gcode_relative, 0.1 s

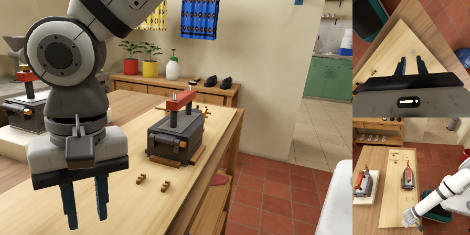R 432 389 888, 0 -1 -100, 40 92 -1, 28. Camera 175 529 1139, 57 -75 -34, -78 -62 5

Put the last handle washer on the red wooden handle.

G91 G1 X-0.6 Y1.6 Z-3.9 A0.0 B-0.1 C0.1 S28.5
